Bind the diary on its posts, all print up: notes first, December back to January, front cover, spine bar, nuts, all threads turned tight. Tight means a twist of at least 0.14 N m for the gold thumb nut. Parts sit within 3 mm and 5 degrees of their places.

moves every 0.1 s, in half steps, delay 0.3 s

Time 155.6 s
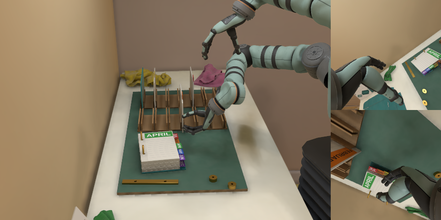C527 R512670568404513523508597477026t512520604i520558605m506559605e573631628 L537593520500600500597500523081t513510603i518411604m503410605e604560466

R487466544475530507500
R487468544475530507500
R486472546477528508500
R487476549477528510500
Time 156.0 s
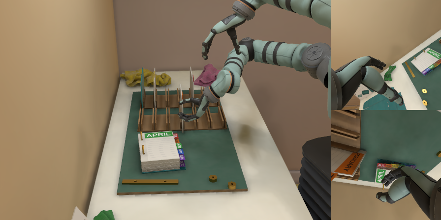C527 R509662579410514541495591458026t512520604i520558605m506559605e577626633 L537593520500600500597500523081t513510603i518411604m503410605e604560465

R486478550477528510500
R485482552475530507500
R484486552475530507500
R483490553477528508500
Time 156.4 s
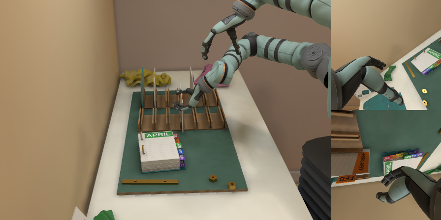C527 R505657590420518557479581445026t512520604i520558605m506559605e581622637 L537593520500600500597500523081t513510603i518411604m503410605e604560465

R485490554477528508500
R485490554477528510500
R484492556477528510500
R484492556475528507500
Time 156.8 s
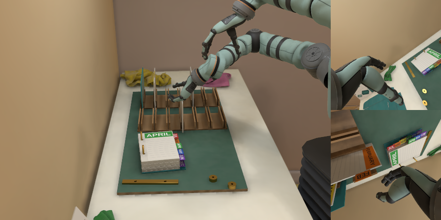C527 R501656603433526570462568438026t512520604i520558605m506559605e585619639 L537593520500600500597500523081t513510603i518411604m503410605e604560465

R484490556475530507500
R484490556477530508500
R484492556477528508500
R484492556477528510500
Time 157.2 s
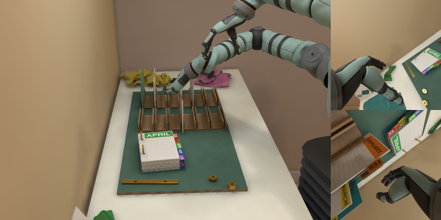C527 R498655615447536577444553437026t512520604i520558605m506559605e588617642 L537593520500600500597500523081t513510603i518411604m503410605e604560465

R484490556477528510500
R483490558477528508500
R483490558477528508500
R484490556477528510500
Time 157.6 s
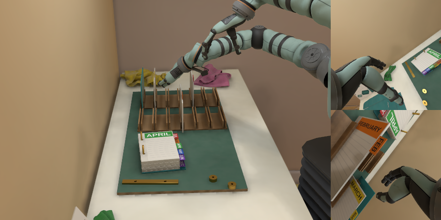C527 R493654630464549579426536444026t512520604i520558605m506559605e590616642 L537593520500600500597500523081t513510603i518411604m503410605e604560465

R484490556475528507500
R483490558475528507500
R483492558477530510500
R486496557477530508500
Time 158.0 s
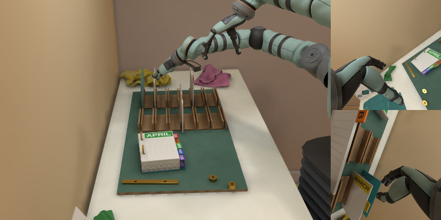C527 R490654641476560576415524454026t512520604i520558605m506559605e589617642 L537593520500600500597500523081t513510603i518411604m503410605e604560465

R486496557477528508500
R484500556477528510500
R484504556478528511500
R486508555479526509500
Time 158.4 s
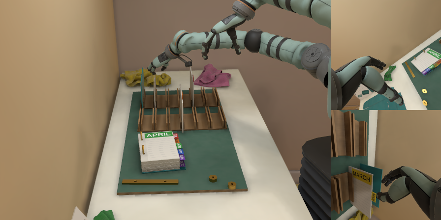C527 R486653654489573567405512471026t512520604i520558605m506559605e586619640 L537593520500600500597500523081t513510603i518411604m503410605e604560465

R489510548480524507500
R493508534487518506500
R496502520492512503500
R500498506
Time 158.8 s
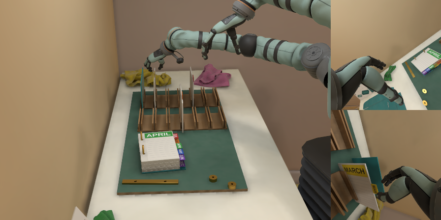C527 R482656667496584554401502490026t512520604i520558605m506559605e580622635 L537593520500600500597500523081t513510603i518411604m503410605e604560465

hold
R505496498
hold
hold
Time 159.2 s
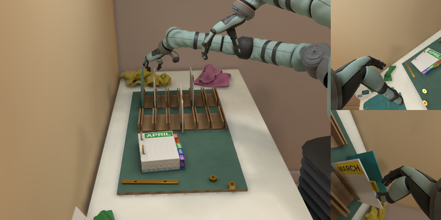C527 R481658671499587549400500498026t512520604i520558605m506559605e575623630 L536593520500600500597500523081t513510603i518411604m503410605e605560465

hold
R503508497t500505500i500495500m500495500
R503524497
R505540498t500505500i500495500m500495500
R507546499t500504500i500495500m500494500
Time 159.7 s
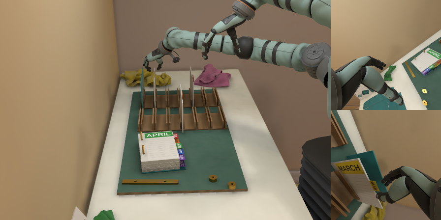C527 R481658671499587550400500498026t512520604i520558605m506559605e575623631 L537593520500600500597500523081t513510603i518411604m503410605e605560465

R505540498t500504500i500495500m500495500
R503528497t500504500i500494500m499494500
R505512498t500504500i500494500m499494500
Rt500504500i500494500m500494500
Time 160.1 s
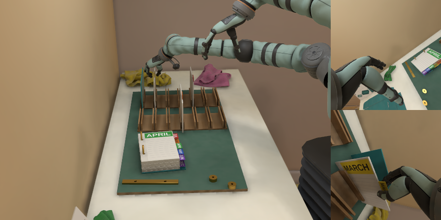C527 R481666671499587550400500498015t513525604i520552605m506553605e575627631 L537593520500600500597500523081t513510603i518411604m503410605e604560465

Rt500504500i500494500m500494500
Rt500505500
Rt501514495i498492497m499494496
Rt504528485i496486493m499488491
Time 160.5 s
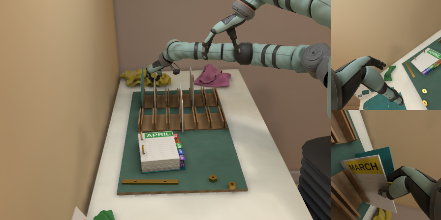C527 R481671671499587550400500498003t513530604i520546606m505546606e575629630 L536593520500600500597500523081t513510603i518411604m503410605e605560465

R503496497t506537475i494481489m498482487
R504494495t506536477m499483488
R504480489i495480489m499482488
R506462481
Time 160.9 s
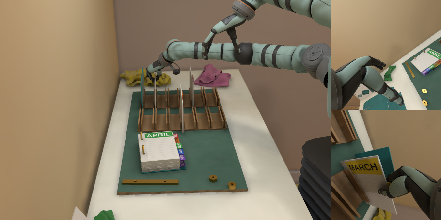C527 R481671671499587550400500498000t513532604i520543606m504544605e575629630 L537593520500600500597500523081t513510603i518411604m503410605e605560465

R507438466
R505418455e509464510
R506404448
R505398446
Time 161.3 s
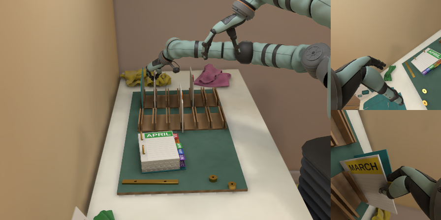C527 R481667669499587550400500498000t513533604i520543605m506543605e576628631 L536593520500600500597500523081t513510603i518411604m503410605e605560465

R503396445
R503400443500500500500
R508416438508492501500
R511438435514484502500
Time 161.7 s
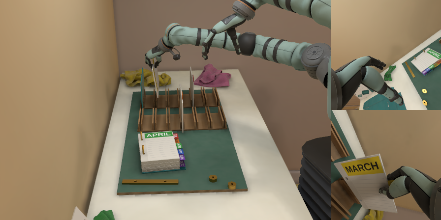C527 R481648659499586550400500497000t513533604i520543605m506543605e578619633 L537593520500600500597500523081t513510603i518411604m503410605e605560465

R513472441521478502500
R515498448525474502500
R514512450525472502500
R513514451525470502500
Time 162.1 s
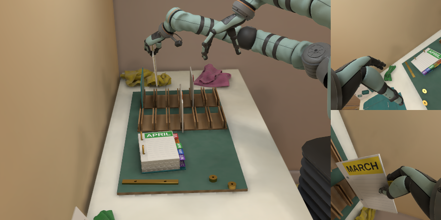C527 R482631646495584555400500492000t513533604i520543605m506543605e577614633 L536593520500600500597500523081t513510603i518411604m503410605e604560465

R513512451525470502500
R515510452525472502500
R515512452525472502500
R514512454525472502500
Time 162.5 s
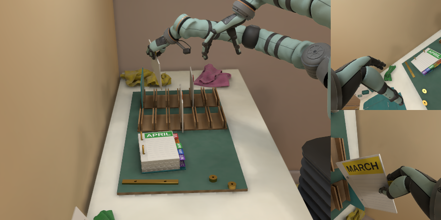C527 R484632635481571568404502471000t513533604i520543605m506544605e582614637 L537593520500600500597500523081t513510603i518411604m503410605e604560465

R513512456525472502500
R513512456526472500500
R513512456526472500500
R513510456525472502500
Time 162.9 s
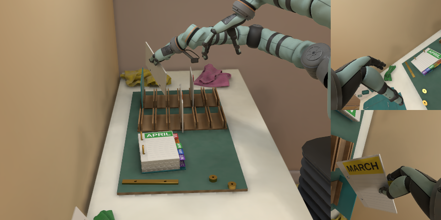C527 R486635625464557574413508452000t513533604i520543605m506544605e586614639 L537593520500600500597500523081t513510603i518411604m503410605e604560465

R513510458525472502500
R512510460525472502500
R512510460525472502500
R512512460525472502500
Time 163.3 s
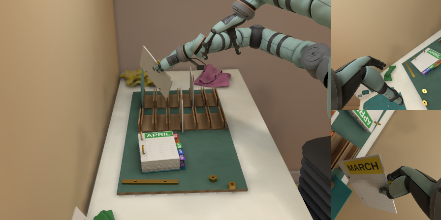C527 R488638616448541575424518437000t513533604i520543605m506544605e587615641 L537593520500600500597500523081t513510603i518411604m503410605e604560465

R512512460525472502500
R514510460525472502500
R513510462525472502500e500498500
R513510462525470502500e502494501
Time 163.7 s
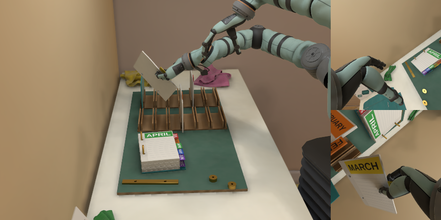C527 R490641607432526568439531427000t513533604i520543605m506544605e588616641 L537593520500600500597500523081t513510603i518411604m503410605e604560465

R510510463525470502500
R510510463525472502500
R512512464527472502500
R512510466527472502500
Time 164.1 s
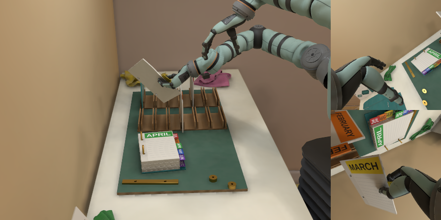C527 R492643598418513556455545423000t513533604i520543605m506544605e589616642 L537593520500600500597500523081t513510603i518411604m503410605e604560465

R511510468525472502500
R509512467525472502500
R509514467525472502500
R511516468525472502500
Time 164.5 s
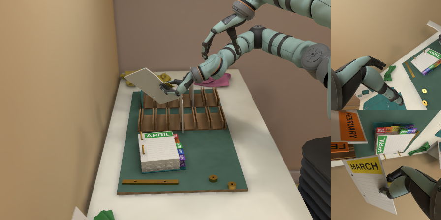C527 R493646590408502538471560426000t513533604i520543605m506544605e589616642 L537593520500600500597500523081t513510603i518411604m503410605e604560465

R510516470525472502500
R508516469525472502500
R508518469525472502500
R509520471527470502500
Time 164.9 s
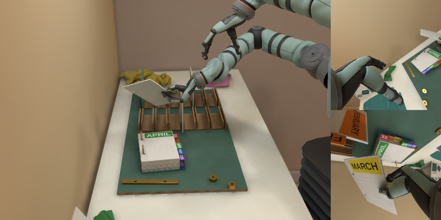C527 R495650582402495517485573434000t513533604i520543605m506544605e588616641 L537593520500600500597500523081t513510603i518411604m503410605e604560465

R509520473527470502500
R508520475525472502500
R506520474525472502500
R506522474527472502500
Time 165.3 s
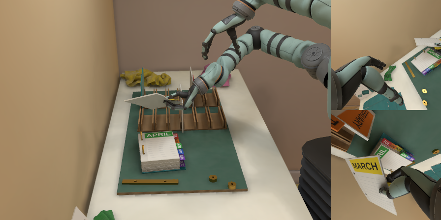C527 R496655575400493494497585448000t513533604i520543605m506544605e587616640 L537593520500600500597500523081t513510603i518411604m503410605e604560465

R507522477527472502500
R506520479525472502500
R506520481525472502500
R506520481525472502500
